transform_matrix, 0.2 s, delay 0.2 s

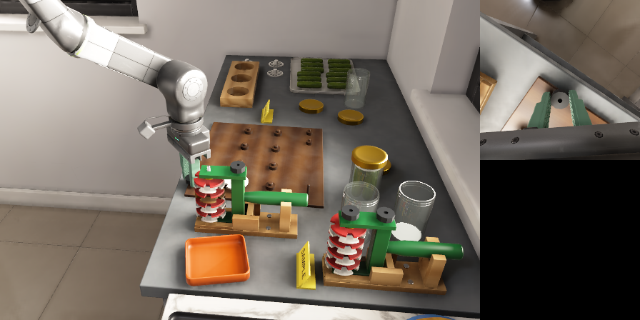R 598 -202 24, 0 0 -100, 35 94 0, 26. Base. Camera 28 -770 596, 67 50 -55, 60 -80 -1
matrix: -0.938 0.348 -0.002 0.598 0.348 0.938 0.001 -0.202 0.002 0.000 -1.000 0.024; gripper: 0.026
base: 0.000 0.000 0.000

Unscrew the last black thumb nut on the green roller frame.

matrix: -0.938 0.348 -0.002 0.600 0.348 0.938 0.000 -0.202 0.001 0.000 -1.000 0.028; gripper: 0.038
